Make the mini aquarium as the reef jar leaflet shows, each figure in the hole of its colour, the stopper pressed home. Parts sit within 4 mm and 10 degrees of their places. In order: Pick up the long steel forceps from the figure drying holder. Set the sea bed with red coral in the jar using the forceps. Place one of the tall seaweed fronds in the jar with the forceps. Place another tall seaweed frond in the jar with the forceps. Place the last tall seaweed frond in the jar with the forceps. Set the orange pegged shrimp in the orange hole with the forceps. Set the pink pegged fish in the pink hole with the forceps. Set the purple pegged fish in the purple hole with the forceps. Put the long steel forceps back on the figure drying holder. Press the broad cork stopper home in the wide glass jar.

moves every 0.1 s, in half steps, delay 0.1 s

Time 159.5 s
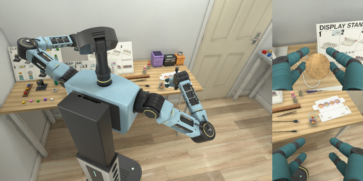C542 R566668463503576564600500495049t518467631i519533631m481533631r481467631e581655359 L392650552495565575600500507033t519525631i519475632m481469632r481532632e355598446

B502496498
B502494498
B503493497
B503492497
B504491497
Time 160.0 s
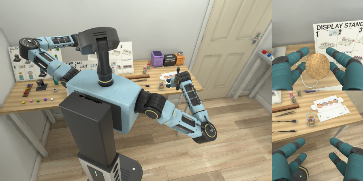C542 R569668463504576564600500494049t518467631i519533631m481533631r481467631e584655358 L396650552496565575600500506033t519525631i519475632m481469632r481532632e358598447

B504490496
B504490496
B504490496
B504490496
B504490496
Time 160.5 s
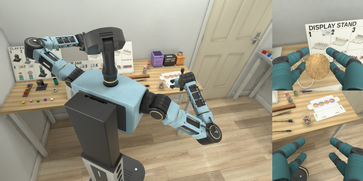C542 R575668461505576564600500493049t518467631i519533631m481533631r481467631e589655357 L403650553497565576600500505033t519525631i519475632m481469632r481532632e364598448

B503491497
B503492497
B503494497
B502495498
B501497499
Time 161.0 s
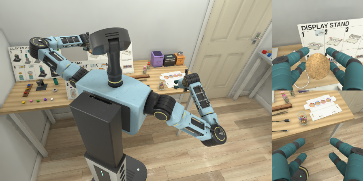C542 R581668459505576564600500491049t518467631i519533631m481533631r481467631e593655355 L410650553498565576600500503033t519525631i519475632m481469632r481532632e370598449

hold
B501499499
B501498499
B501497499
B501496499
